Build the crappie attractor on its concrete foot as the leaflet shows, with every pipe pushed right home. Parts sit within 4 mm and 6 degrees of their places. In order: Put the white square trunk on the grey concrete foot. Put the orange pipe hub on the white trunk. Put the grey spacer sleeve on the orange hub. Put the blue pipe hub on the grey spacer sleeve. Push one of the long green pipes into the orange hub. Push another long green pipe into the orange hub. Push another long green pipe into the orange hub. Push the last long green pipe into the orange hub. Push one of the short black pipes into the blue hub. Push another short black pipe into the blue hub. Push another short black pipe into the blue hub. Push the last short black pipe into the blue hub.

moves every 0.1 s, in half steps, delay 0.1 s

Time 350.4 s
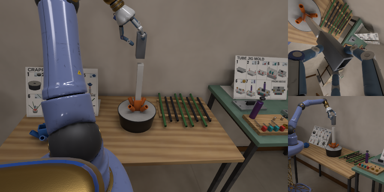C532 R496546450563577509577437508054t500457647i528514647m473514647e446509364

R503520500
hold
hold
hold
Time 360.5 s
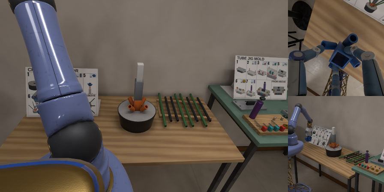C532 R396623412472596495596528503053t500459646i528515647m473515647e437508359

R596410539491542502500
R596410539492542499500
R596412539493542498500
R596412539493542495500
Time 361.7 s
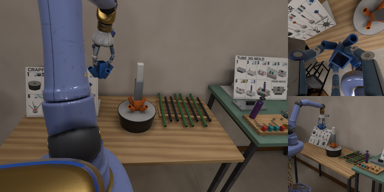C532 R456569437483598508561517423053t500459646i528516647m473515647e456499352

R608430540499544493500
R610438541501546492500
R613444541502548493500
R609456539505546493500
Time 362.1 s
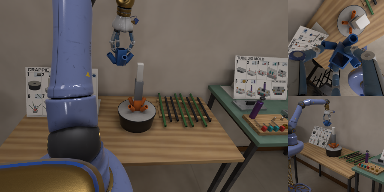C532 R480555446491599513533515407053t500459646i528516647m473515647e461503361

R605468534506542495500
R584484526505534496500
R562500520503524498500
R531516511503512498500
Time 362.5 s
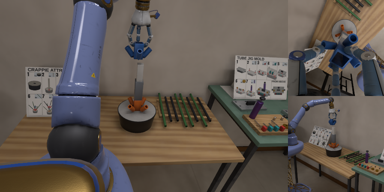C532 R498552452497599517509517402053t500459646i528516647m473515647e468510369

R512522503
R500516497
R499506498
R500500500
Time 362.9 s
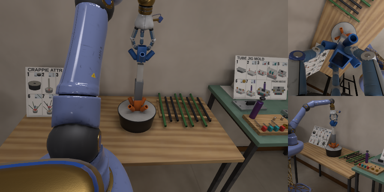C532 R499555452498598518507518402053t500459646i528516647m473515647e468509368

hold
hold
R498502501502500499500
R497508502503498498500
R497512500
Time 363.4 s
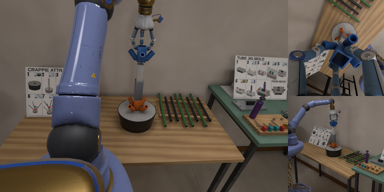C532 R499556453499598518508518402053t500459646i528516647m473515647e467509368

R497514500
R500516500
R500518500
R500524500
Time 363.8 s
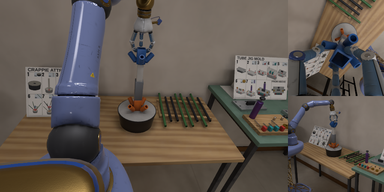C532 R499559453499598519508519402053t500459646i528516647m473515647e466508367

R500530500
R499544498500498500500
R499554498
R502556499
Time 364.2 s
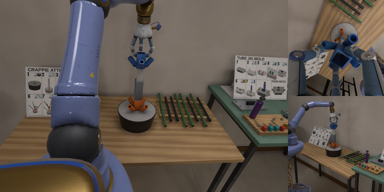C532 R499567453499598519509519402053t500459646i528516647m473515647e465508367

R502554499500498500500
R502550499
R499540498
R499530498
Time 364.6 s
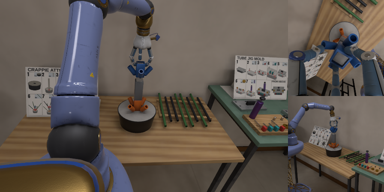C532 R499577453499598519510519402053t500459646i528516647m473515647e464509368

R500520500
R502514499
R500508500
hold
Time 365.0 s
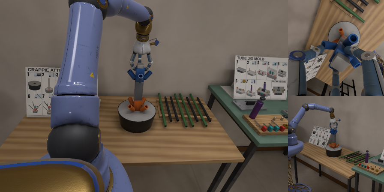C532 R499583453499598519510519402053t500459646i528516647m473515647e464509369

hold
Ri497499499m502501499
Ri496499498m503502498
Ri496499499m502501499
Ri498500500m502500500
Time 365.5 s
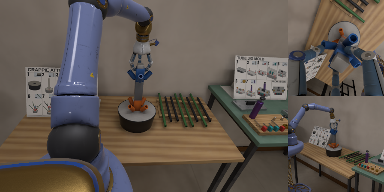C532 R499583453499598519510519402054t500459646i528515647m472515647e464510369

R500500497t500499500i500501501m501499501
Rt500498500i501501500m500500501
Rt500497500i501502500m499501500
Rt500497500i502502500m498502500
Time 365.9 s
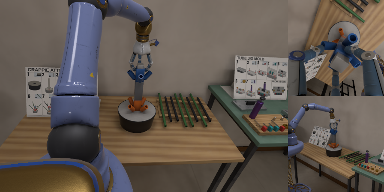C532 R499583452499598519510519402056t500458646i530516647m471515647e464509368

Rt500497500i503502500m497502500
Rt500499500
R500496500t500501500i505503499m495503499
R500480500t500503500m496503499
R498460501t500504500
R493430508i501501500
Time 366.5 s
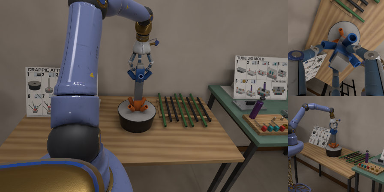C532 R499582452499598519510519402065t500457646i534519647m466518647e464509368

R487412515
R475416530m500501500
R465434540
R467464539
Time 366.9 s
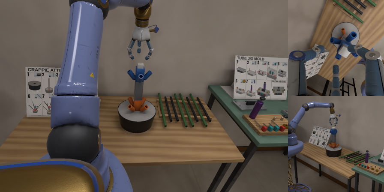C532 R495564456499598519510519402065t500460646i535520647m465520646e465511371

R472484529
R487496515
hold
hold
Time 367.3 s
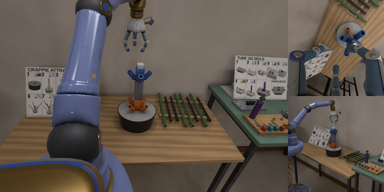C532 R490561461499598519510519402065t500460646i535520647m465520646e465515374

hold
R498500501
B500497500
B500491500
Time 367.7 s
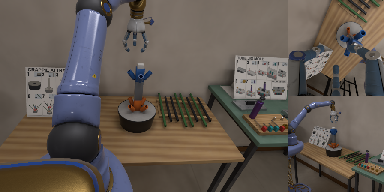C532 R490561462499598519510519402065t500460646i535520647m465520646e465515374

B500485500
B500479500
B500473500
B500468500
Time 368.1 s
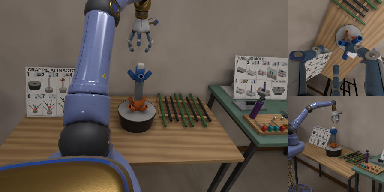C532 R499561463499598519510519402065t500460646i535520647m465520646e474515376

B500463500
B500457500
B500453500
B500449500
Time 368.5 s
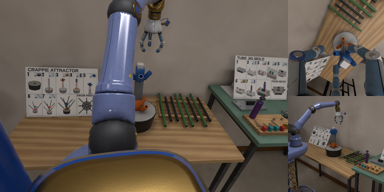C532 R516561467499598519510519402065t500460646i535520647m465520646e491515379

B500445500
B500442500
B500441499
B500440499
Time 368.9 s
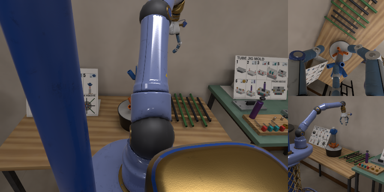C532 R539561471499598519510519402065t500460646i535520647m465520646e514515384

B500439500
B500438500
B500439499
B500440499
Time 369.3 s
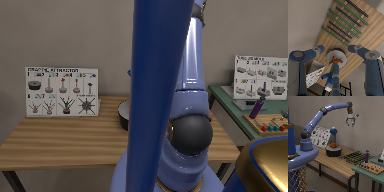C532 R565561476499598519510519402065t500460646i535520647m465520646e540515389

B500442500
B500444500
B500448500
B500451500
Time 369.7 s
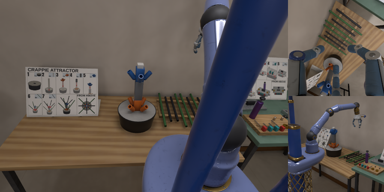C532 R588561481499598519510519402065t500460646i535520647m465520646e563515393

B500455500
B500460500
B500465500
B500471500
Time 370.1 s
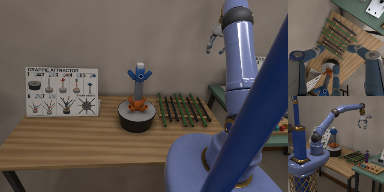C532 R603561484499598519510519402065t500460646i535520647m465520646e576515396

B500477500
B500482500
B500488500
hold
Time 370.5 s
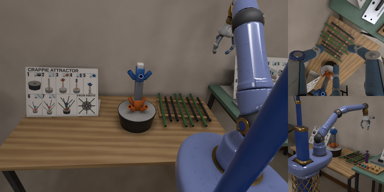C532 R612561485499598519510519402065t500460646i535520647m465520646e586515398

hold
hold
hold
hold
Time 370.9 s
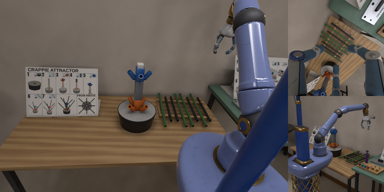C532 R613561485499598519510519402065t500460646i535520647m465520646e587515398

hold
R490516500500498500500t500502500i498499500m502499500
R482536499499494498500t500508500i493496500m507496500
R470560501496480495500t500512500i489494500m510494500
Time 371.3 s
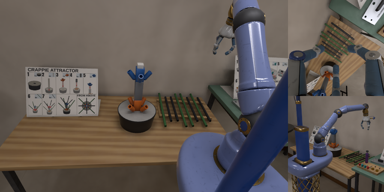C532 R611564485499598519512519402061t500462647i534519647m467519647e586514397

R464580500494466489500t500511500i490494500m510494500
R462596500493456488500t500506499i492496498m508495498
R460604498492450486500t500501500i499500500m501499500
R460608498492446486500t500503499i496498499m503498499
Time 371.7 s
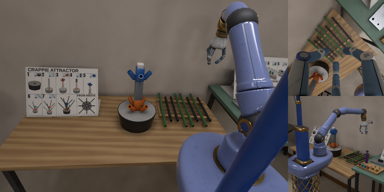C532 R604581485501599515536513408039t500472646i524514646m477513646e581515398

R459612499493446488500t500510497i489493496m511494496
R457614500494444489500t500501500i498499500m502499500
R457614500494444492500t500505499i493496498m507496498
R457614500493444495500t500495502i506504503m494503503
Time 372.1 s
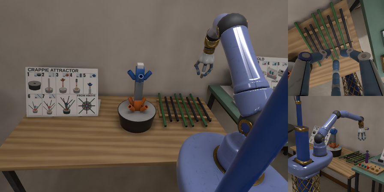C532 R594607485505599510574503433028t500477645i518511645m482511645e575522402

R458614502492444496500i505503502m495503502
R457612503493446498500
R457610506493446501500
R458606505492444503500
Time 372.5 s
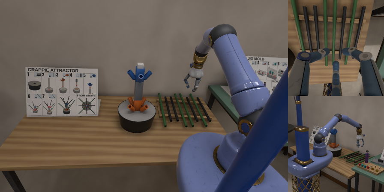C532 R585631486504600506594499467037t500474646i523513647m477513646e574533410

R462602507491446505500
R469592506492456503500
R478584504495468504500
R488562501500482503500
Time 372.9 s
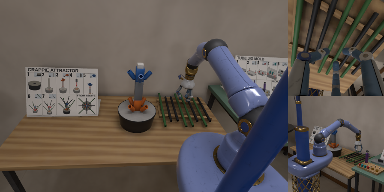C532 R578651487500600500600500499037t500473646i523513647m477513646e575547416

R496542501
R498520501
R500506500500500500500
hold
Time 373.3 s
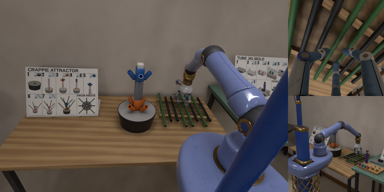C532 R578657487500600500600500503037t500473646i523513647m477513646e575551417

hold
R499514498
R498530497
R498542497
R497544500
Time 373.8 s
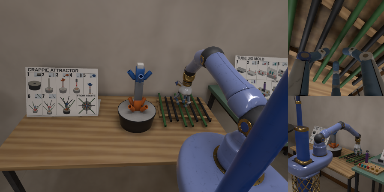C532 R578661486500600500600500503037t500473646i523513647m477513646e575555418

R497534500
R497522500
R497510500
hold
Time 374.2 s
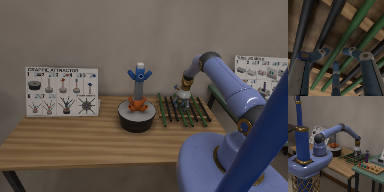C532 R577667486500600500600500503037t500473646i523513647m477513646e575558419

hold
hold
Rt500511501i493496500m507496500
hold
Rt500511500
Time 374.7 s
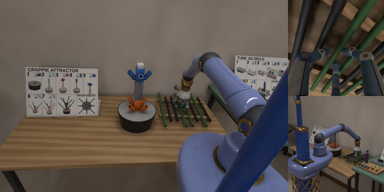C532 R577668486500600500600500503035t500475647i522513647m478513647e575559419

Rt500507499
Rt500510497i497497499m503497499
Rt500512496i496496499m504496499
Rt500514494i495494498m505494498
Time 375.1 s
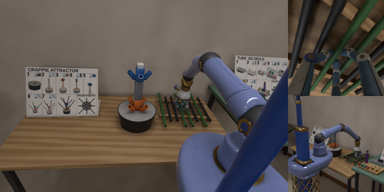C532 R577668486500600500600500503023t500484648i518512647m482512647e575559419

Rt500515493i494491497m506491497
Rt500515492i494489496m507489496
Rt500515491i493487495m507486495
hold
hold
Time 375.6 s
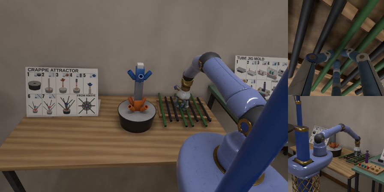C532 R577668486500600500600500503021t500485647i517511647m483511647e575559419

R500480500
R499458498
R489432489
R477418474500498497500
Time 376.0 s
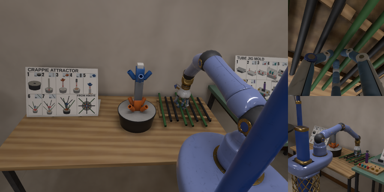C532 R577664486500600501600500503021t500485647i517511647m483510647e575555418

R461404460502494493500
R446398451505490491500
R435396449507490489500
R430396456510488490500
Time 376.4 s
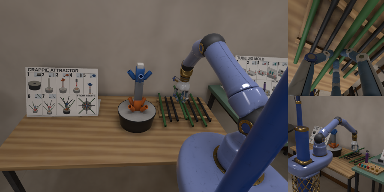C532 R568643478504600505600495508021t500485647i517511647m483510647e564531406

R425396469514488489500
R422394482520486490500
R419396494524486492500
R418398506527486492500
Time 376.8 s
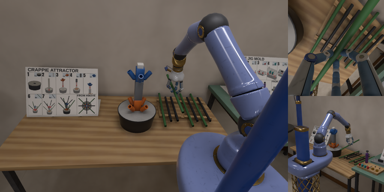C532 R554624472510598516598488514021t500485647i517511647m483510647e557519394

R417402514529486492500
R414404519532484493500
R412408523535484493500
R409414523536484494500
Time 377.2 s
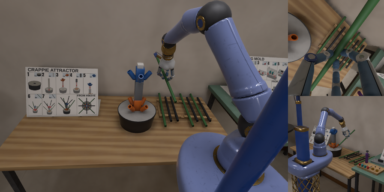C532 R535600476511591540595478522021t500485647i517511647m483510647e548511378

R403420525538482496500
R397428527539484495500
R391442529541486494500
R383456528541486494500
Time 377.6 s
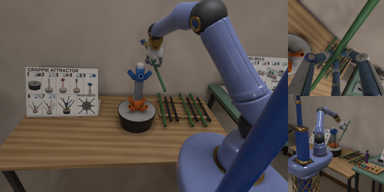C532 R517585481509579561592470526021t500485647i517511647m483510647e542511371

R377476525539488495500
R374494517538490496500
R371514504535494496500
R374530492530498497500
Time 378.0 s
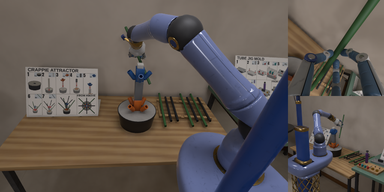C532 R488579487505557582588459523021t500485647i517511647m483510647e522529366

R383544480526502497500
R395554473522504498500
R424556468516504500500
R455554469510504500500
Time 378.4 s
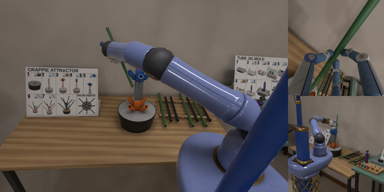C532 R464588482508543590588454514021t500485647i517511647m483510647e511551364

R486544475
R506532485503500500500
R511516491
hold
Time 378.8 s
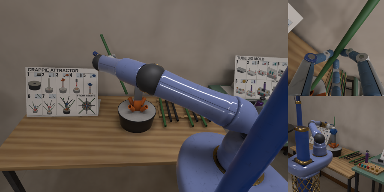C532 R462596478509539591588454512021t500485647i517511647m483510647e509555360

hold
R501500502
hold
hold
hold
